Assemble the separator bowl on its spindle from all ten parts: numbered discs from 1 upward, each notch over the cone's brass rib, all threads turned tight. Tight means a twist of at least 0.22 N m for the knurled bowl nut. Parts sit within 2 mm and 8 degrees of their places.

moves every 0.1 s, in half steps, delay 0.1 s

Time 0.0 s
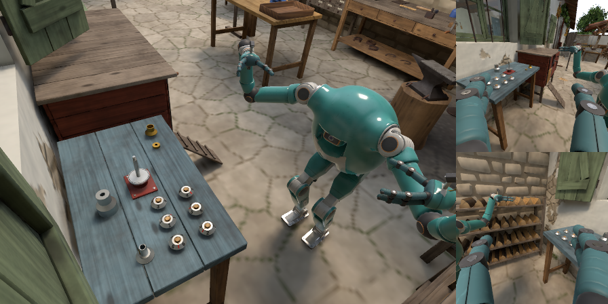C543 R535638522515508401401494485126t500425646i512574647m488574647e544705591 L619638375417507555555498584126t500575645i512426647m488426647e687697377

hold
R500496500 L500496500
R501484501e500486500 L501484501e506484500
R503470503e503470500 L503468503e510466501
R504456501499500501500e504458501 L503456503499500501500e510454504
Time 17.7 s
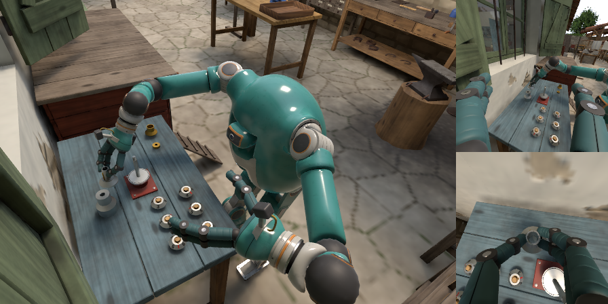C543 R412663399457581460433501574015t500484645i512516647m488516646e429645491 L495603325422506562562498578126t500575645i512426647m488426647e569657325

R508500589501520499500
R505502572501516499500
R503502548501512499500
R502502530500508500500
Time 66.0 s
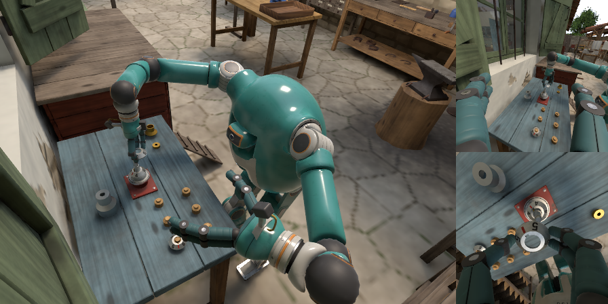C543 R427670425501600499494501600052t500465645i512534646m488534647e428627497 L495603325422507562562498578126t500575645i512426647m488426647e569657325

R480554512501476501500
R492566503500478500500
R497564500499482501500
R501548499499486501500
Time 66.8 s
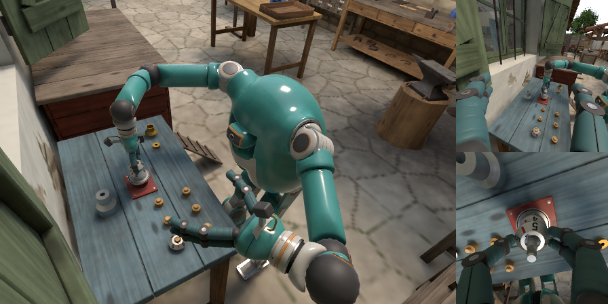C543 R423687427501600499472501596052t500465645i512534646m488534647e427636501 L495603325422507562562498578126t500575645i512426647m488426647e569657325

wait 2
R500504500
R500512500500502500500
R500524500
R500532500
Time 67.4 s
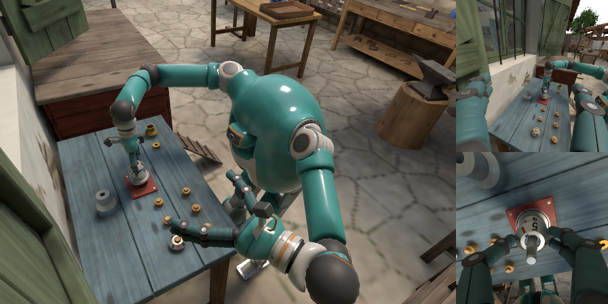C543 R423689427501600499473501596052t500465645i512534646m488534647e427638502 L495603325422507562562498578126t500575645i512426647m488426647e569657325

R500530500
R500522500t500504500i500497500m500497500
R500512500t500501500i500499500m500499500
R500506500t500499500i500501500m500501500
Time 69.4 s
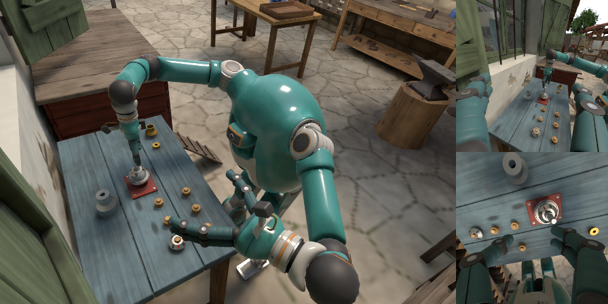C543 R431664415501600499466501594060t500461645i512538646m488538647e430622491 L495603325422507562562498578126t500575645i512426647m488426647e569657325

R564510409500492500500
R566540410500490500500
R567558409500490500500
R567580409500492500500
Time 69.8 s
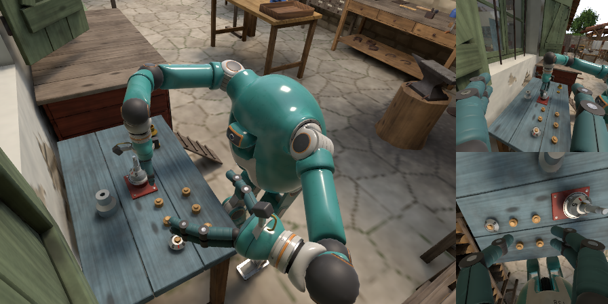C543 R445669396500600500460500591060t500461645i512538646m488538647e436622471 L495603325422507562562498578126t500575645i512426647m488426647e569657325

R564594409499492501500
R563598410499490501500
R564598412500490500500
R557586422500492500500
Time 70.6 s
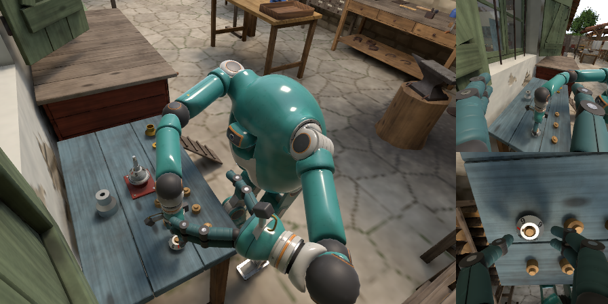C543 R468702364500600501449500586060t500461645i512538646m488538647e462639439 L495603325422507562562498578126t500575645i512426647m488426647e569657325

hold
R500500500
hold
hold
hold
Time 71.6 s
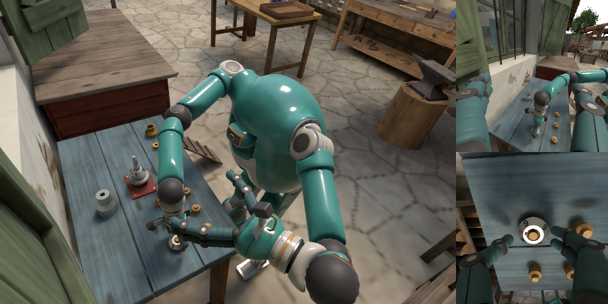C543 R468706363500600500449500586060t500461645i512538646m488538647e464641438 L495603325422507562562498578126t500575645i512426647m488426647e569657325

R499518501
hold
R500502500
hold
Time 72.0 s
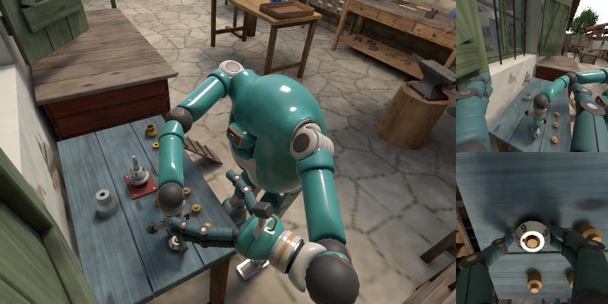C543 R468710363500600500449500586060t500461645i512538646m488538647e465644438 L495603325422507562562498578126t500575645i512426647m488426647e569657325

Rt500505500i500495500m500495500
hold
Rt500505500i500495500m500495500
Rt500501500i500495500m500495500
Rt500502500i500499500m500498500
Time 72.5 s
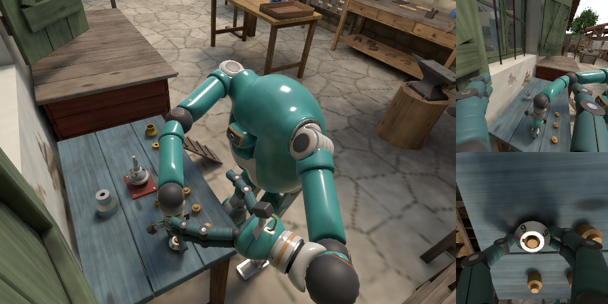C543 R468710363500600500449500586053t500464646i512534647m488534647e465644438 L495603325422507562562498578126t500575645i512426647m488426647e569657325

hold
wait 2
R500492500t500505499i500497499m500497499
R499478501t500506499
R494458509500502500500t500507499i500496500m500496499
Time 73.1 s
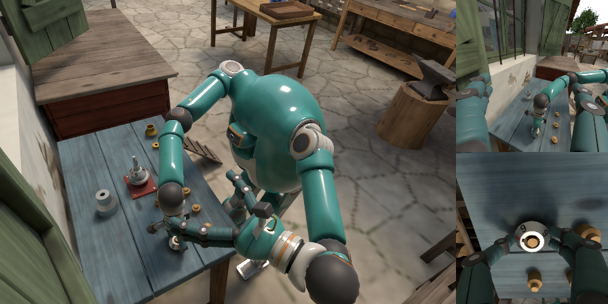C543 R468709363500600500449500586052t500465645i512534646m488534647e465643438 L495603325422507562562498578126t500575645i512426647m488426647e569657325

R489438517500506500500i500496500
R476418533500514500500m500495499
R464404551500520500500
R448400570500524500500
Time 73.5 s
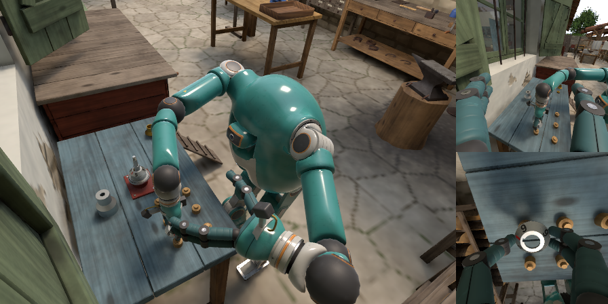C543 R464694369500600500455500590051t500466645i512534647m488534646e458636442 L495603324422506562562498578126t500575645i512426647m488426647e569657325

R440400584500526500500
R436414591500528500500
R435428593501528499500
R433450591501528499500
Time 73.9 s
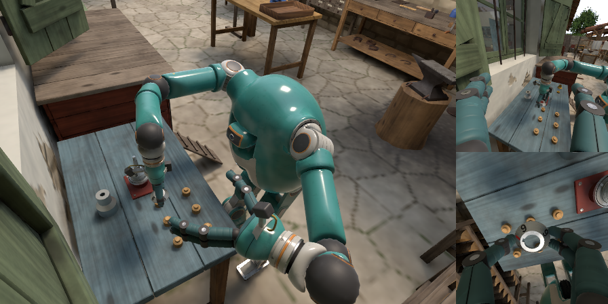C543 R451674386499600498474501597051t500466645i512534647m488534646e443626458 L495603325422506562562498578126t500575645i512426647m488426647e569657325

R433468591500528500500
R435486593500528500500
R436496591500528500500
R434500590500528500500
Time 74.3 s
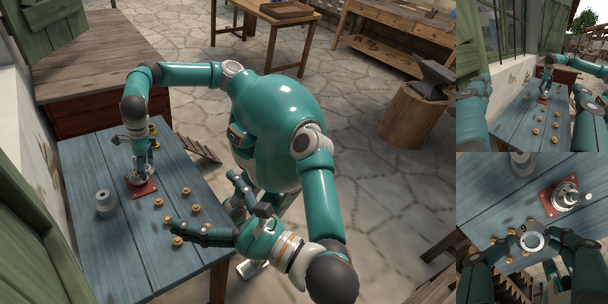C543 R437669406499600498495502600051t500466645i512534647m488534646e433622478 L495603325422506562562498578126t500575645i512426647m488426647e569657325

R437502584500528500500
R448508573500528500500
R460518556500528500500
R474538536501528499500
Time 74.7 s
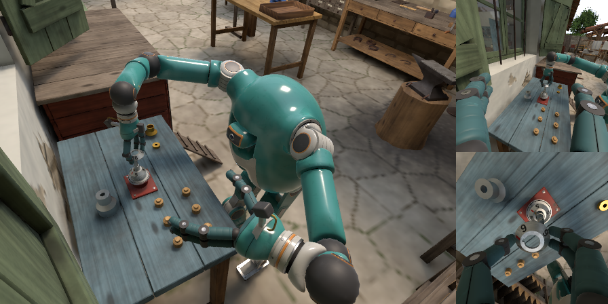C543 R425670423498600498516503599051t500466645i512534647m488534646e429623497 L495603325422506562562498578126t500575645i512426647m488426647e569657325

R486556517501528499500
R494566506500526500500
R499564501500524500500
R500548500500518500500
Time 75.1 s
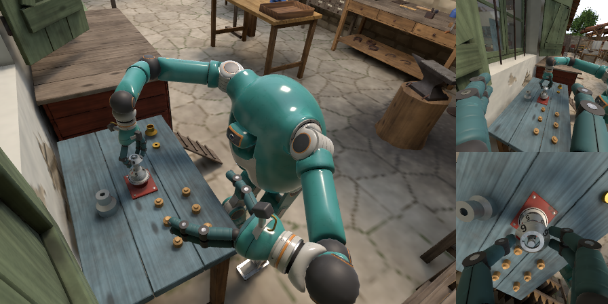C543 R422682427498600498535502594051t500466645i512534647m488534646e428628502 L495603325422507562562498578126t500575645i512426647m488426647e569657325

R501530499500512500500
R500512500
hold
R500500500
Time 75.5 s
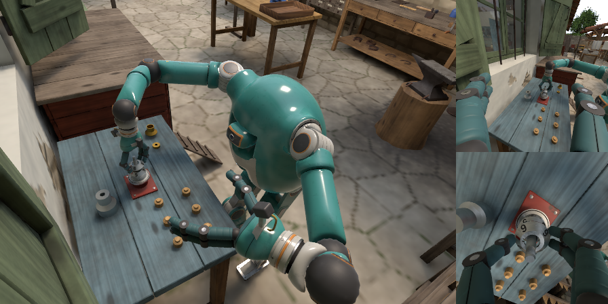C543 R423687427498600499542502591051t500466645i512534647m488534646e427632502 L495603325422507562562498578126t500575645i512426647m488426647e569657325

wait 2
R500504500
R500510500
R501520499
R501528499
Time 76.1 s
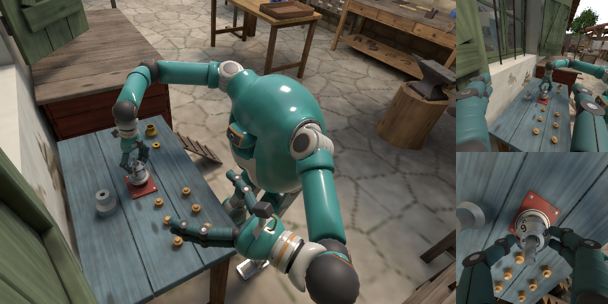C543 R423689427498600499542502591051t500466645i512534647m488534646e427632502 L495603325422507562562498578126t500575645i512426647m488426647e569657325

R500528500
R500522500t500504499m500497500
R500512500t500501500i500499500m500499500
Rt500499500i500501500m500501500
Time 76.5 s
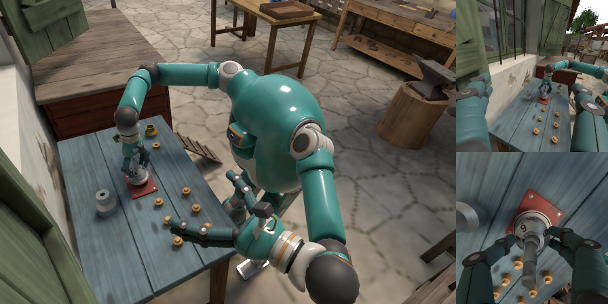C543 R423694427498600499542502591052t500465645i512534647m488534647e427635502 L495603325422507562562498578126t500575645i512426647m488426647e569657325

Rt500498500i500502500m500502500
Rt500497500i500504500m500503500
Rm500503500
Rt500498500
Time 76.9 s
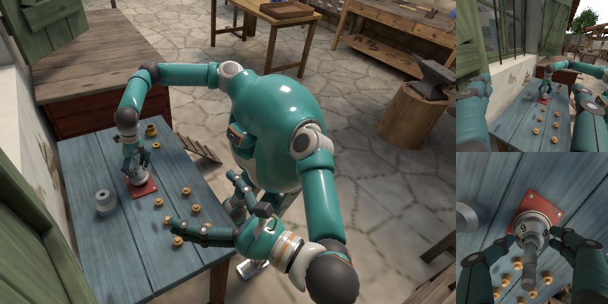C543 R423694427498600499542502591057t500463646i512536647m488536647e427635502 L495603325422507562562498578126t500575645i512426647m488426647e569657325

hold
R500490500
R500474500
R500450500
R500432503
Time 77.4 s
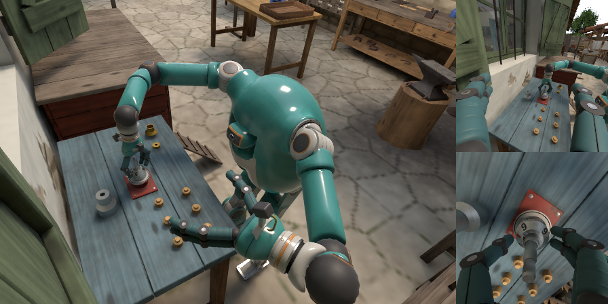C543 R423692427498600498542502591059t500461646i512538647m488538647e427634502 L495603325422507562562498578126t500575645i512426647m488426647e569657325

R499418510501502501500
R499416524504504504500t500504500i500496500m500496500
R498434551509508508500t500505500i500495500m500495500
R494456575511512511500t500505500i500495500m500495500
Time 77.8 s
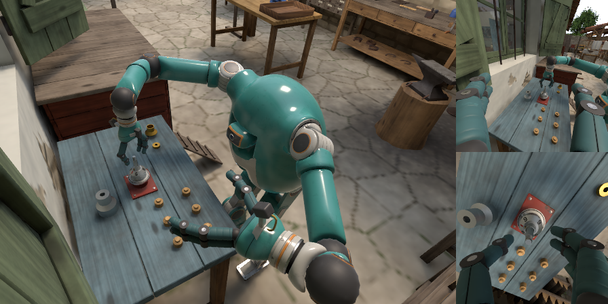C543 R422673431496600500544502590056t500463646i512536647m488536647e428624506 L495603324422506562562498578126t500575645i512426647m488426647e569657325

R493478596516514515500t500505500i500495500m500495500
R491492612519514518500i500497500m500498500
R491502620517514520500i500497500m500497500
R491506620517514520500t500503499i500497499
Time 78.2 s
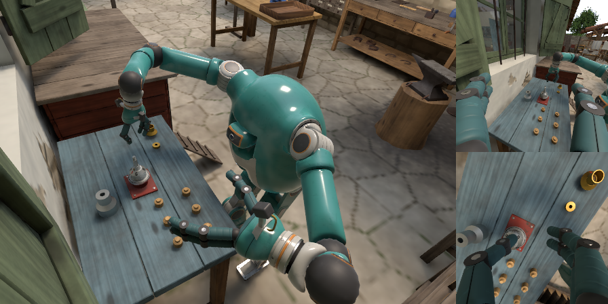C543 R421669449486598511552498586047t500468646i512532647m488532647e430620517 L495603325422506562562498578126t500575645i512426647m488426647e569657325

R490518619519514521500t500501500i500499500m500499500e526488582
R490534619519514521500e531492580
R490558619517514522500t500499500
R491580615516514521500
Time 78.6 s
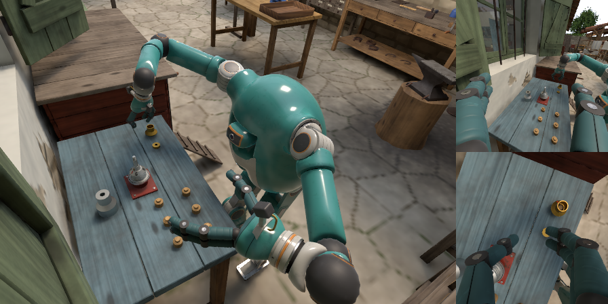C543 R418673476473593525561497579043t500470645i512530647m488530647e435618536 L495603325422506562562498578126t500575645i512426647m488426647e569657325

R491586603513512521500
R492578588510510518500
R496558561507508513500
R498536537504506507500
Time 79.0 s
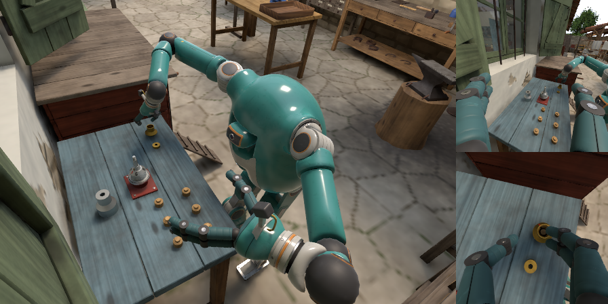C543 R416690498462585536568499573044t500469645i512530647m488530647e442622549 L495603325422507562562498578126t500575645i512426647m488426647e569657325

R497516517
hold
hold
hold
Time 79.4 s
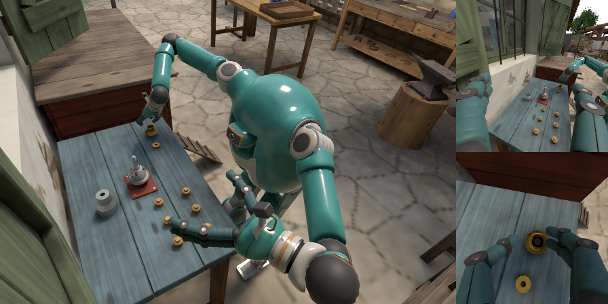C543 R416694504460583539570500572044t500469645i512530647m488530647e443624552 L495603325422507562562498578126t500575645i512426647m488426647e569657325

hold
R510500501
R517500505
R514500506
hold
R500500500501500501500
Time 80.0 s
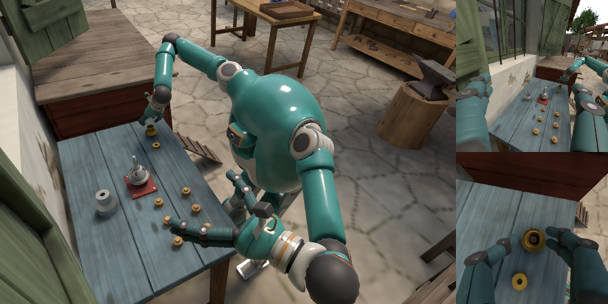C543 R419694504460583539570500572044t500469645i512530647m488530647e444623553 L495603325422507562562498578126t500575645i512426647m488426647e569657325

hold
R500500500500500500500
hold
hold
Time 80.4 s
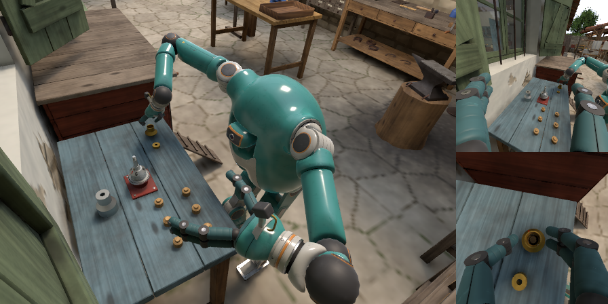C543 R418694504459583539570500572044t500469645i512530647m488530647e443623552 L495603325422507562562498578126t500575645i512426647m488426647e569657325

R500504500
R500510500
R500522500
R499530499
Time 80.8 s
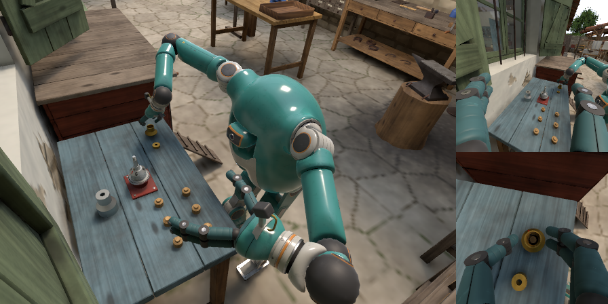C543 R419695504460583539570500572044t500469645i512530647m488530647e443624552 L495603325422507562562498578126t500575645i512426647m488426647e569657325

R499532499
R499532499t500504500i500496500m500496500
R500524500i500495500m500495500
R500514500t500504500i500495500m500495500
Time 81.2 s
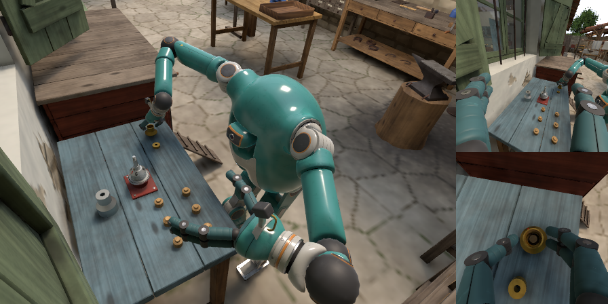C543 R418702504460583539570500572043t500470645i512529647m488530647e442627551 L495603325422507562562498578126t500575645i512426647m488426647e569657325

R500506500t500504500i500495500m500495500
Rt500504500i500495500m500495500
Rt500504500i500495500m500495500
Rt500499500i500498500m500498500
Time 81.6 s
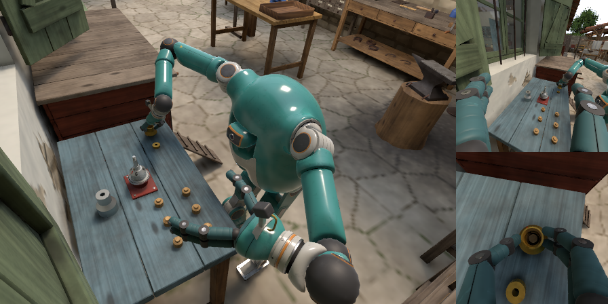C543 R418704504459583539570500572032t500475645i512523647m488523647e441628551 L495603325422507562562498578126t500575645i512426647m488426647e569657325

Rt500503499i500498499m500498499
Rt500506498i500496498m500497498
R500498500t500508498m500496499
R500488500t500509498i500495499m500495499
R500474497500498500500i500494499m500494499
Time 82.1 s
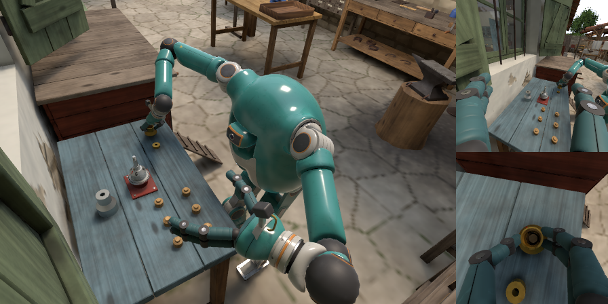C543 R418704504460583539570500572029t500476645i512522646m488522646e441628551 L495603325422507562562498578126t500575645i512426647m488426647e569657325

R496450487500492500500i500493498
R490426473500486500500i500492498m500493498e504464499
R482406446500472500500
R479396421500460500500i500493498
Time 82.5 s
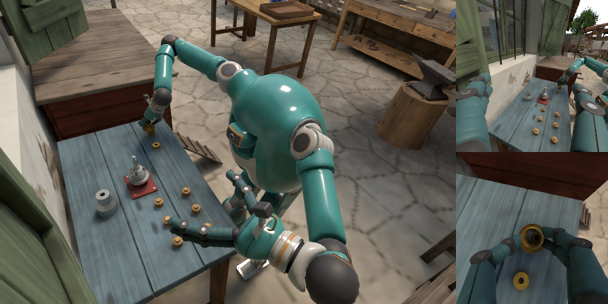C543 R417694501458583537566500575029t500476645i512522646m488522647e442623551 L495603325422507562562498578126t500575645i512426647m488426647e569657325

R481398400500454500500
R486410388500450503500
R497432385500448503500
R509456388499450501500e474490438
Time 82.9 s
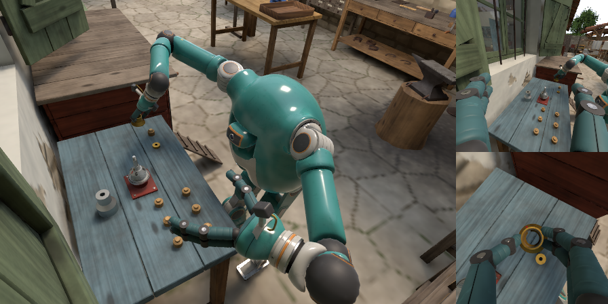C543 R413670477446583518533501594028t500476645i512522646m488522646e437618539 L495603325422507562562498578126t500575645i512426647m488426647e569657325

R521478392499450501500e477494438
R533492392499448501500e478500439
R547500395497450500500e480504438
R557500402497450500500e484506437
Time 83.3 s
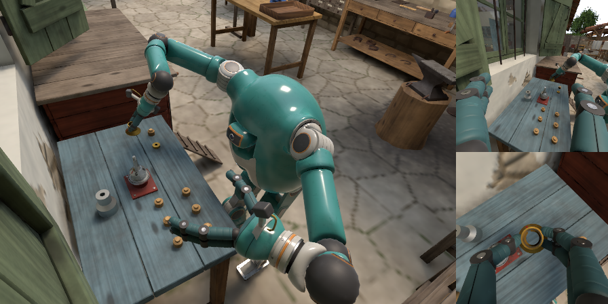C543 R417666456443582500501501600028t500476645i512522646m488522646e433617529 L495603325422507562562498578126t500575645i512426647m488426647e569657325

R563500413500452500500e485506444
R560498427500454500500e491500455
R546500450499466499500
R529502470499478499500
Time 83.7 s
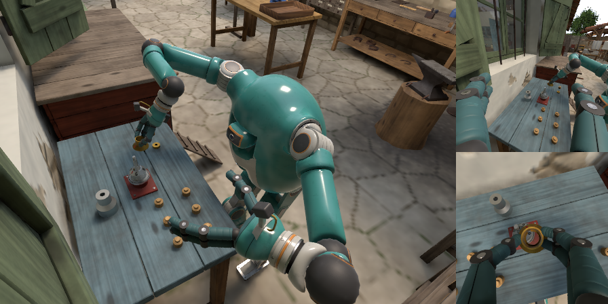C543 R430666436447582480466501594028t500476645i512522646m488522646e430618517 L495603324422507562562498578126t500575645i512426647m488426647e569657325

R514500486
hold
R500500500499500501500
hold
